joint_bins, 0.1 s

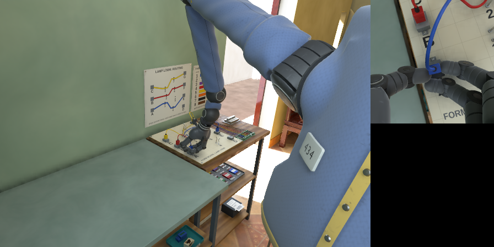R joints 138 55 117 120 30 -26 -98, 245 -853 39, 27 -34 -90, -92 -37 -14, 0, tips 0 -13 160, 15 20 160, -15 -1 156. Torso joints 742. Base. Camera 399 287 684, -10 -91 -40, -100 9 5

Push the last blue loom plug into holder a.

128 128 128 128 128 128 128 0 128 128 128 128 128 128 128 128 128 128 128 128 128
